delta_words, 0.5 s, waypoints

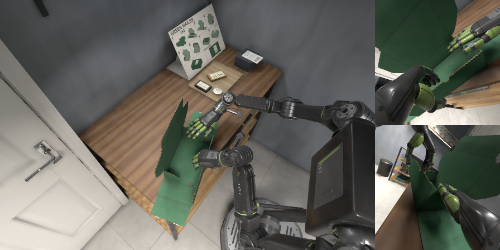R 83 899 564, -28 89 -36, -71 -44 -55, 30, tips 54 104 75, 27 143 97, 4 153 102, -18 145 97, -40 125 82. L 81 834 383, -6 100 0, 92 6 -40, 45, tips 15 -17 124, 21 -76 126, 4 -76 125, -12 -78 121, -28 -79 110. Base. Camera 1770, 0 82 58, 100 0 0

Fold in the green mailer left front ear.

R right 3 down 18 near 1 tipaway 1 tipright 2 open 3t502496505i500500500m500500500r498495505l501497505 L right 6 up 33 near 35 tipnear 1 cw 19 tipright 1 close 1t500500500i500500500m500500500r500500501l500500500 B500500500
